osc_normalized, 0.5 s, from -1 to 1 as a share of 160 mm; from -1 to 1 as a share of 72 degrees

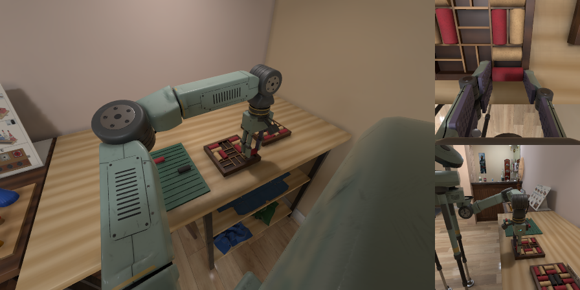R 459 -470 68, 0 0 -100, -26 -97 0, 43. Base. Camera 217 -59 474, 55 -53 -65, -70 -72 0

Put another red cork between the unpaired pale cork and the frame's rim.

[-0.002, -0.003, -0.134, 0.000, 0.000, 0.003, 0.36, 0.000, 0.000, 0.000]
